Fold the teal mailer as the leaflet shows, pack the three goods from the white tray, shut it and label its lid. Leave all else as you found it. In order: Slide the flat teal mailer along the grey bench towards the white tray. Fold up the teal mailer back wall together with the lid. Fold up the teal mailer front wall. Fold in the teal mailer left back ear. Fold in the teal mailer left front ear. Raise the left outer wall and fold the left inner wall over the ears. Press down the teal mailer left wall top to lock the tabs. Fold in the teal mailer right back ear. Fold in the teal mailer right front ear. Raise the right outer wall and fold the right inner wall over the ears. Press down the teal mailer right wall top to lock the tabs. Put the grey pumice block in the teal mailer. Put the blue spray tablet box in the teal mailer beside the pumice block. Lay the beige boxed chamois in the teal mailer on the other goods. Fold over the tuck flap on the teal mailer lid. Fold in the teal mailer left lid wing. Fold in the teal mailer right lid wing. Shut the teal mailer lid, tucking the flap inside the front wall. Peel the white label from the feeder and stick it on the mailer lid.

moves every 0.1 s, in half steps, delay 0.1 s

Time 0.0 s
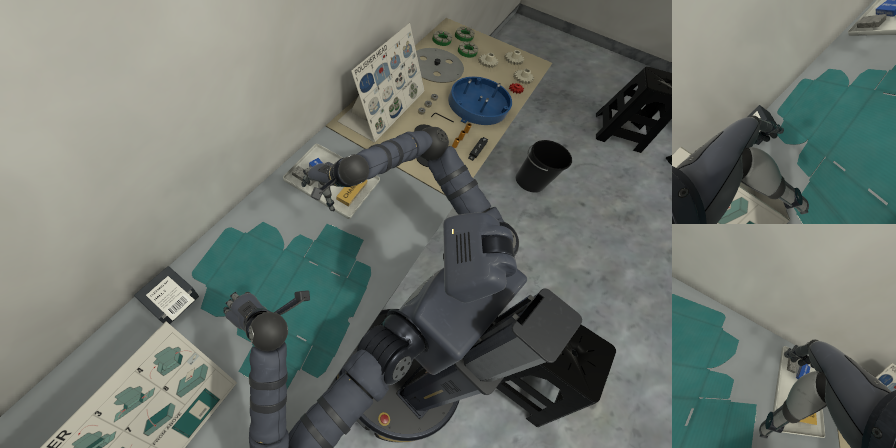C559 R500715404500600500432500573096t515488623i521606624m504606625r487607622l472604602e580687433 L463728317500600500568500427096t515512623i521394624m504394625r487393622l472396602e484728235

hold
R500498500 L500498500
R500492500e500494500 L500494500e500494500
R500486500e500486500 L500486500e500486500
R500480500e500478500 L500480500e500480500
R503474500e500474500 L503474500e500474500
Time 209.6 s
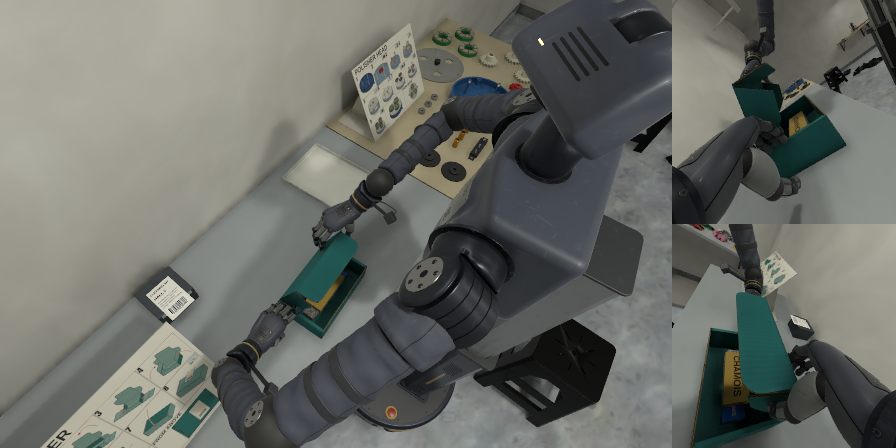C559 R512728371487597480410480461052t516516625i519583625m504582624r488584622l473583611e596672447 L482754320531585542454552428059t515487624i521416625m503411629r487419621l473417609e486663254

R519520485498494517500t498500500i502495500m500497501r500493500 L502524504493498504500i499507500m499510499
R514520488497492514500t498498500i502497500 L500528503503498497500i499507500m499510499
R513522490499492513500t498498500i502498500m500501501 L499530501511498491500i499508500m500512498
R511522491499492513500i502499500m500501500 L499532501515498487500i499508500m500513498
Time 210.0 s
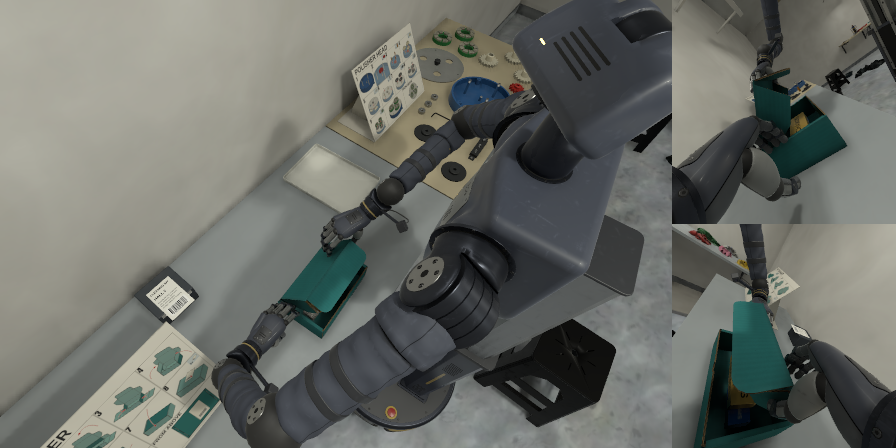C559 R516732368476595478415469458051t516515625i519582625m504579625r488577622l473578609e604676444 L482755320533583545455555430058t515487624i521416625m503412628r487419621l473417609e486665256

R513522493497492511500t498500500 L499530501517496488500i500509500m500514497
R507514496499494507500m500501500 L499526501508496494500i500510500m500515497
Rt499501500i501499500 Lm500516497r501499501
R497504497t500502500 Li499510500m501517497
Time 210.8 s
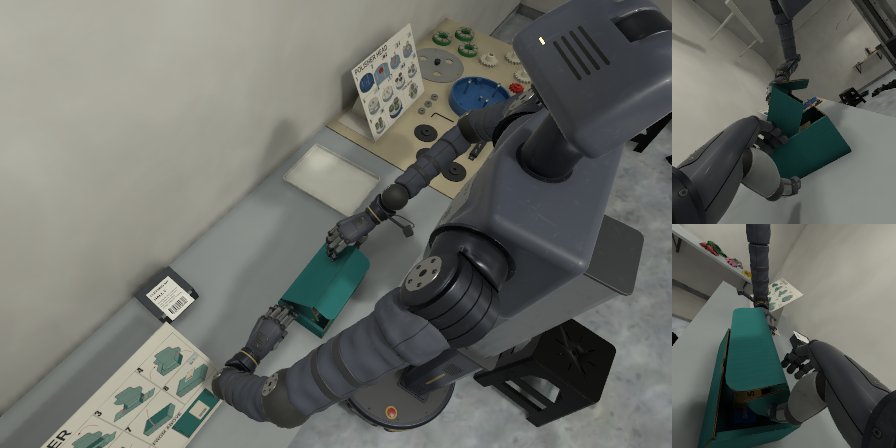C559 R519735367471593476419463454057t514510625i520583625m504580625r488577622l473578609e609678442 L482756321541572556461569439057t515487624i521417625m504414627r488421622l473417609e490675266

R526480505508522472500 Lm501522494
R526480505508524472500 Li499513500m501523494r500496501
R521482501506524473500t500497500i500501500m500506500r500509500l500508500 Lm501523493
R517484497506526473500t500494500i500503500m500508500r500512500l500512500 Lm501524493
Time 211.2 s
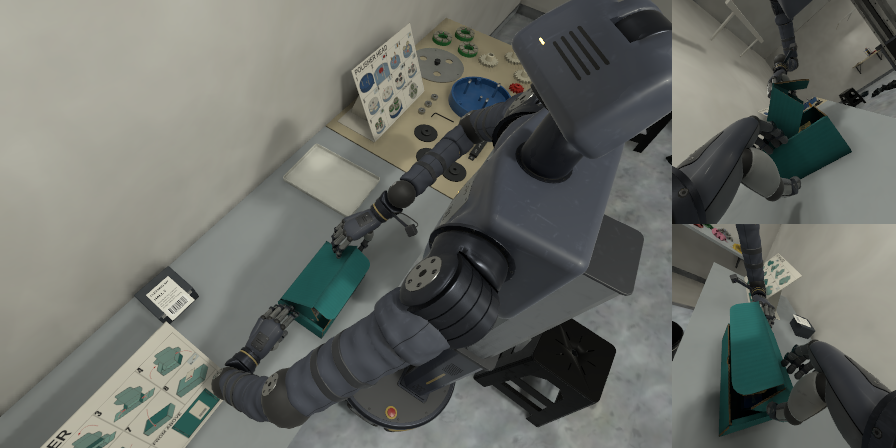C559 R525731368485598484408480466056t515512625i521585625m504580625r488577622l473578609e610679442 L482756321541572556462569439056t515487624i521418626m504414626r488421621l473417609e490675266

R513486493506528473500i500503500e480522475 Li498513499m500525492r499495501
R508488491507528476500i500502500e472524471 Li498513499r499494501
R501492490505530477500l500501500 Li498514499m501526491r499493501
R498494487502532480500
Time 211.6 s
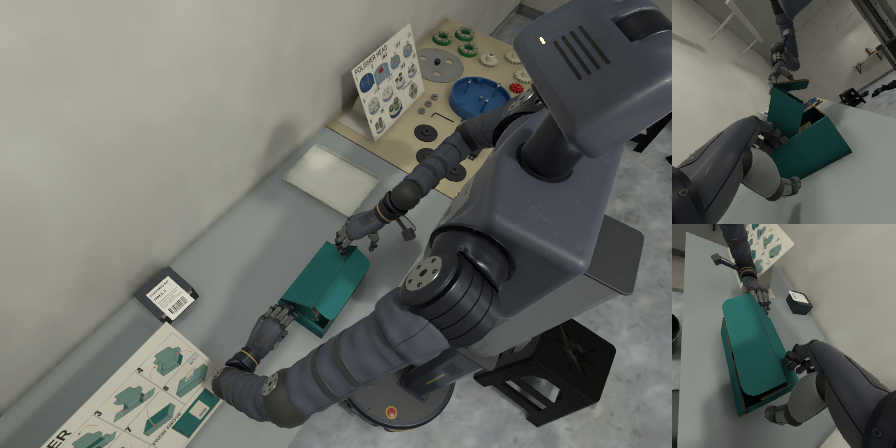C559 R529728367501599489401499485068t515506625i521590625m504587625r488588622l472590609e606683437 L482756321541572556462569439055t515487624i521418626m503415626r488422621l473417609e490675266

R494498486500532483500i501497501 Lm501527490r499492501
R491502483500534483500 Li499514499r499491501
R487504482500534486500i501496501 Lm501528490
R483506478500534489500i501497500 Lr499490501
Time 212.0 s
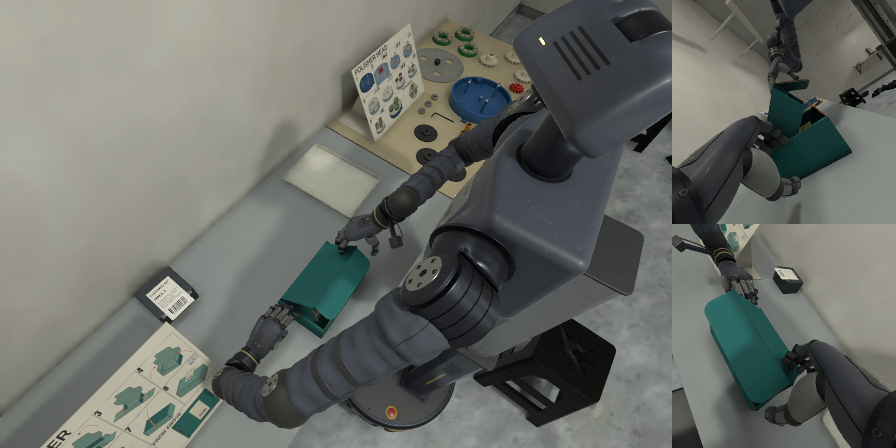C559 R529727364511599487401512510068t515506625i521590626m504588625r488588622l472591609e602689427 L482756321541572556462569439055t515487624i521419626m503415626r488422621l473417609e490675266

R477508472500536492500 Li499514499m501528490r499489501
R474512467500536494500 Lm501529489r499488501
R471512464500536497500e476520435
R472512465500534500500e477516440 Li499515498m501530489r499487501
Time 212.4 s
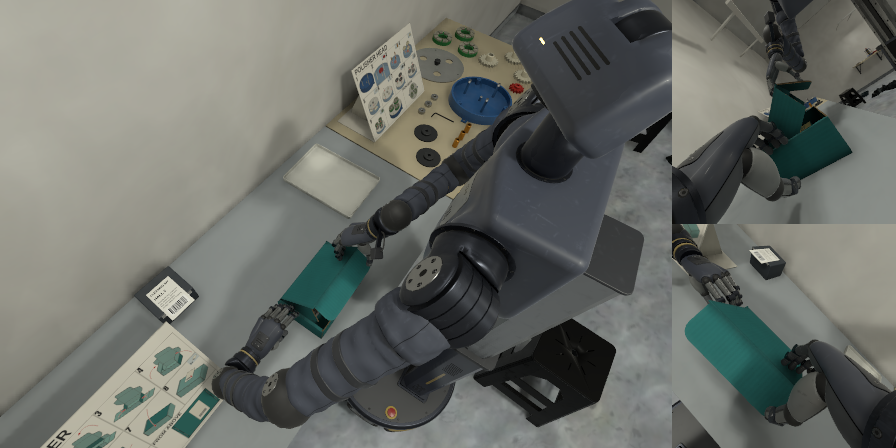C559 R526728358513598483408518535067t515506625i521587626m504588625r488588622l472591609e597695414 L482756321541572556462569439055t515487624i521419626m504416626r488422621l473417609e490675266

R480510478500522500500e486510462 Lr499486501
hold
Ri500501500 Lm501531489r499485501
R497504500 Lr499484501
